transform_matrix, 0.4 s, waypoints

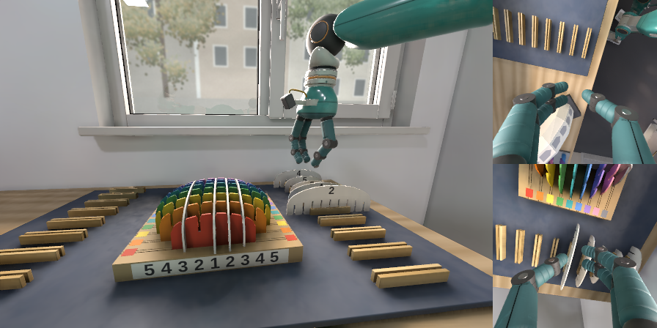R 597 -40 150, 5 5 -100, 80 59 7, 20, tips 0 -19 145, 12 18 147, -12 18 146. L 243 477 259, 5 2 -100, -90 -44 -6, 20, tips 0 19 145, 12 -18 147, -12 -18 147. Base. Head 12 12. Camera 189 19 218, 96 20 -21, 21 -98 0
right matrix: -0.595 0.802 0.048 0.597 0.804 0.593 0.054 -0.040 0.015 0.070 -0.997 0.150; gripper: 0.020; thumb: 0.000 -0.019 0.145; index: 0.012 0.018 0.147; middle: -0.012 0.018 0.146
left matrix: 0.441 -0.896 0.054 0.243 -0.897 -0.441 0.022 0.477 0.005 -0.058 -0.998 0.259; gripper: 0.020; thumb: 0.000 0.019 0.145; index: 0.012 -0.018 0.147; middle: -0.012 -0.018 0.147
base: 0.000 0.000 0.000
head: 0.206 0.208

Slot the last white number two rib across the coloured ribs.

right matrix: -0.345 0.937 0.053 0.620 0.939 0.344 0.022 -0.090 0.002 0.058 -0.998 0.136; thumb: 0.000 -0.019 0.146
